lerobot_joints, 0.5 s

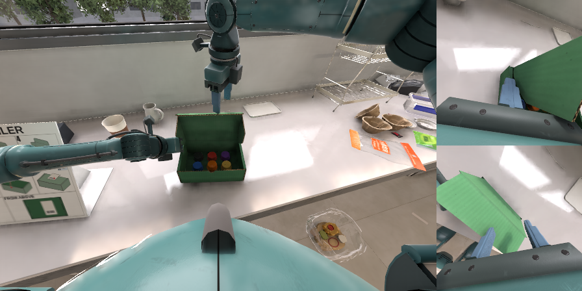R joints 117 11 -104 77 110 -84 0, 513 -12 1099, 16 1 -99, 88 -46 13, 62. L joints 74 55 -94 123 31 -56 87, 495 150 921, 68 -24 -69, -9 -97 24, 0. Torso joints 394. Base. Head 0 46. Camera 107 0 1324, 70 0 -72, 0 -100 0
{"right_j1.pos": 116.7, "right_j2.pos": 11.2, "right_j3.pos": -104.1, "right_j4.pos": 77.0, "right_j5.pos": 109.7, "right_j6.pos": -83.8, "right_j7.pos": 0.1, "right_grip.pos": 56, "left_j1.pos": 74.4, "left_j2.pos": 55.1, "left_j3.pos": -93.9, "left_j4.pos": 123.4, "left_j5.pos": 31.3, "left_j6.pos": -56.0, "left_j7.pos": 86.6, "left_grip.pos": 0, "t1.pos": 394.3, "forward.pos": 0.0, "left.pos": 0.0, "turn_left.pos": 0.0, "pan.pos": 0.0, "tilt.pos": 45.8}

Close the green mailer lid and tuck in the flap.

{"right_j1.pos": 110.6, "right_j2.pos": 9.1, "right_j3.pos": -106.0, "right_j4.pos": 72.4, "right_j5.pos": 112.7, "right_j6.pos": -84.9, "right_j7.pos": -3.1, "right_grip.pos": 56, "left_j1.pos": 74.7, "left_j2.pos": 54.6, "left_j3.pos": -94.3, "left_j4.pos": 122.8, "left_j5.pos": 33.2, "left_j6.pos": -56.7, "left_j7.pos": 85.9, "left_grip.pos": 0, "t1.pos": 394.3, "forward.pos": 0.1, "left.pos": 0.1, "turn_left.pos": 0.0, "pan.pos": 0.0, "tilt.pos": 45.8}
